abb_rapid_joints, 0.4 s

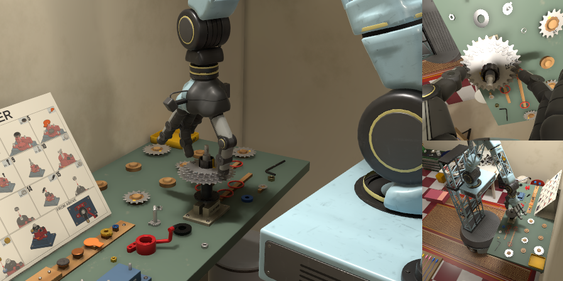R joints -1 19 -11 130 6 31 -4, 529 -75 141, -1 -1 -100, 98 -19 0, 94, tips 0 -59 176, 30 122 159, 0 58 178, -30 119 162. Torso joints 511. Camera -206 791 618, 60 -72 -36, -77 -64 0
MoveAbsJ [-1.2,19.4,-11.3,130.2,6.3,31.1,-3.7], vmax, fine, tool0;
g_MoveTo 93.6;
Set_thumb [0.0,-59.3,176.1];
Set_index [30.3,122.0,159.4];
Set_middle [0.0,57.6,178.3];
Set_ring [-30.3,119.3,161.7];
Set_torso [510.9];

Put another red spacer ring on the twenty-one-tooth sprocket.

MoveAbsJ [-1.3,19.2,-11.4,130.2,6.2,31.3,-3.6], vmax, fine, tool0;
g_MoveTo 94.2;
Set_thumb [0.0,-59.7,176.0];
Set_index [30.3,125.5,155.9];
Set_middle [0.0,58.7,178.3];
Set_ring [-30.3,123.8,157.4];
